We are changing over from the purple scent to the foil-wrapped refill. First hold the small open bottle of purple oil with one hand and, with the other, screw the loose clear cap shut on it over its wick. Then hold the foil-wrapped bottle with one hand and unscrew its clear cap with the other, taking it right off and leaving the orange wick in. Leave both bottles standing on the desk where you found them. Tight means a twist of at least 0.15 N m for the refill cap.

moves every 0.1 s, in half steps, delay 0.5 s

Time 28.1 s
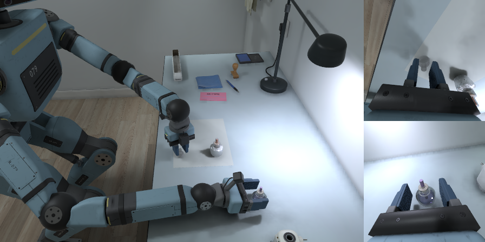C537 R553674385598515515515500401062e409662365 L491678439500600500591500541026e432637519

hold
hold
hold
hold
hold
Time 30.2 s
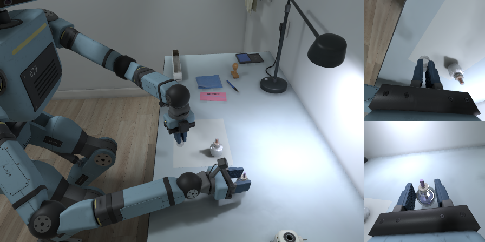C537 R541670398595516526526500403044e400666361 L492662439500600500591500541011e435631521

R428500578502478500500e478494480 L504500502
R428502578500480500500e482498484
R432502574500480500500e486498486 L500502500
R442508562500482500500 L500512500
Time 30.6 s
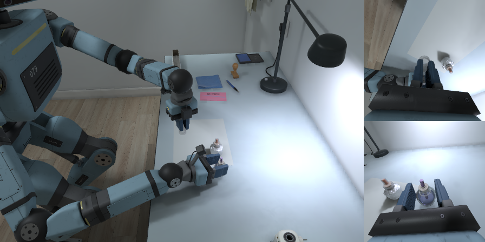C537 R525670415591516539540499408044e391670358 L494653442500600500591500541011e438626522

R456512548500488500500 L500524500
R470516534500492500500 L500528500
R480516522500494500500 L500524500
R490512510 L500516500
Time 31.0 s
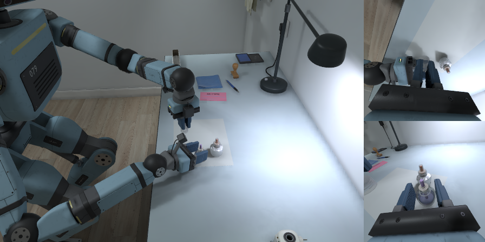C537 R509670432584515553553500415044e385671355 L496652443500600500591500541011e438626523

R498506502
R500504500
hold
hold
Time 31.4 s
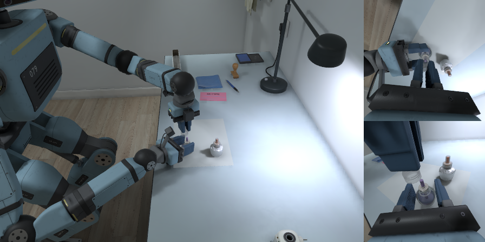C537 R498672443578516561561500421044e383672355 L496657443500600500591500541011e438628523

hold
hold
hold
hold
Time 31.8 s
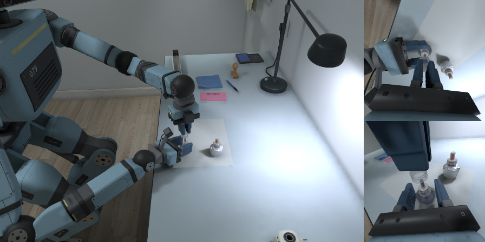C537 R497674444577515562563500422044e382672355 L496659443500600500591500541011e437628523

hold
hold
hold
hold
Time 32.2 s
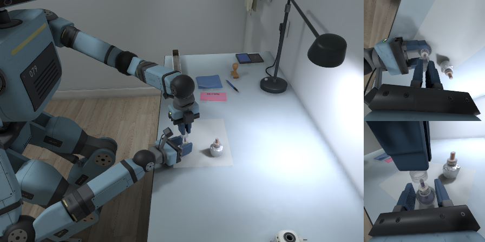C537 R497674444577515562563500422044e382672355 L496659443500600500591500541011e437628523

hold
hold
hold
hold
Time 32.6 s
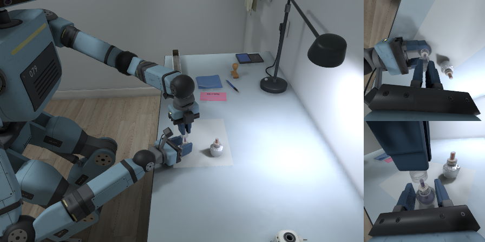C537 R497674444577515562563500422044e382672355 L496659443500600500591500541011e437628523

hold
hold
hold
hold
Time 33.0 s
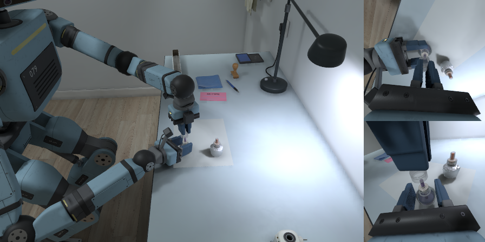C537 R497674444577515562563500422044e382672355 L496659443500600500591500541011e437628523

hold
L502506500
L502512500
L502518500
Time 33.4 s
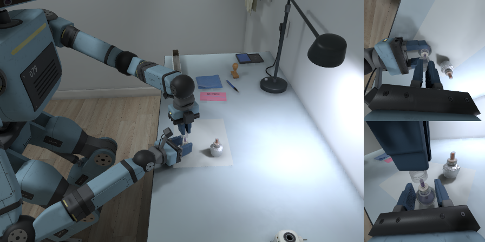C537 R497674444577515562562500422044e382672355 L496659443500600500591500541011e437628523

L502520500
L500516500
L500510500
hold
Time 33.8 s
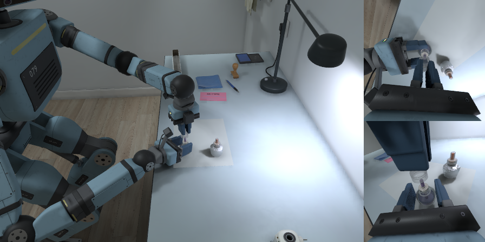C537 R497674444577515562563500422044e382672355 L496659443500600500591500541011e437629523

L502502500
hold
hold
hold
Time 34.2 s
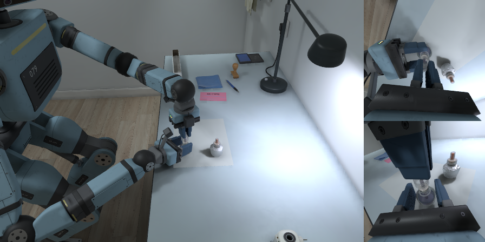C537 R497674444577515562562500422044e382672355 L496663443500600500591500541011e437630523

hold
L500502498
L500506498
L500510500
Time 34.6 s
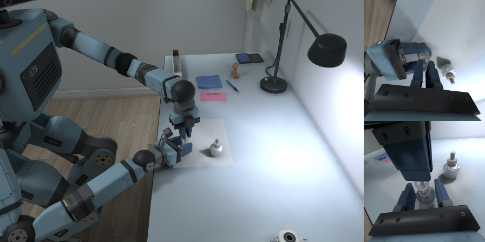C537 R497674444577515562562500422044e382672355 L496663444500600500591500541011e437630523

L500512500
L502512500
L500512500
L500514500
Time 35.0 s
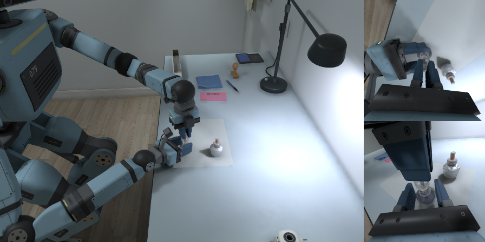C537 R497674444577515562562500422044e382672355 L496663443500600500591500541011e437630523

L502516500
L502518500
L500506500
hold
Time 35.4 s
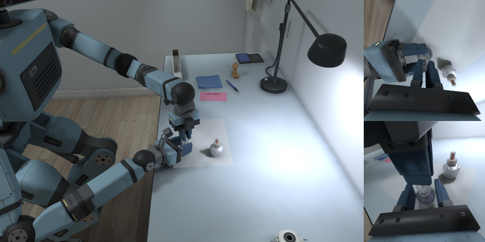C537 R497674444577515562562500422044e382672355 L496665443500600500591500541011e436631522

hold
hold
L500504500500514500500
L500504500500532500500
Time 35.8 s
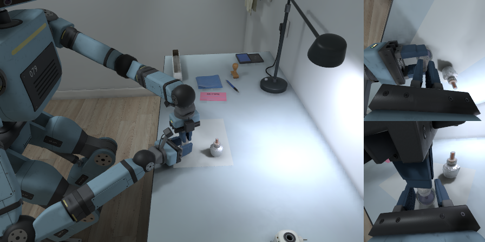C537 R497674444577516562562500422044e382672355 L496667443500600500591500541011e436632522

L502504500500552500500
L502504500500568502500
L502504500500582502500e500496502
L502504500500592500500
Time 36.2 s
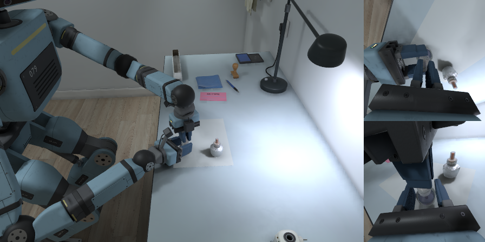C537 R497674444577515562562500422044e382672355 L496667443500600500591500541011e436632523

L500504500500596500500
L502504500500596500500
L502504500500596500500
L502504500500596500500
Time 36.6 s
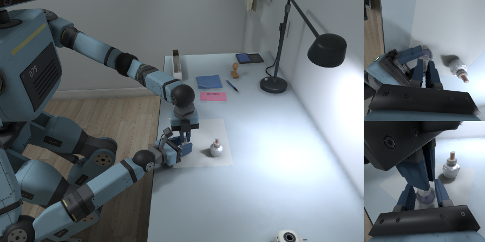C537 R497674444577516562562500422044e382672355 L496667443500600500600500505011e437630523

L502504500500598500500
L502504500500598500500
L502504500500596500500
L502504500500596500500e502496500
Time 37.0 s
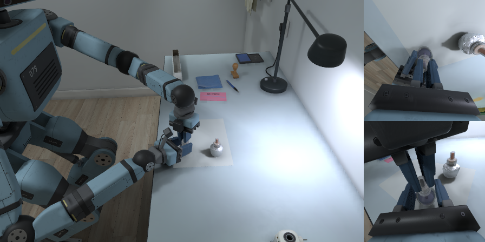C537 R497674444577515562562500422044e382672355 L496668443500600500578500437011e438628525

R500502502 L502504500500596500500
L500504500500596500500
L502504498500596500500
L502504498500596500500
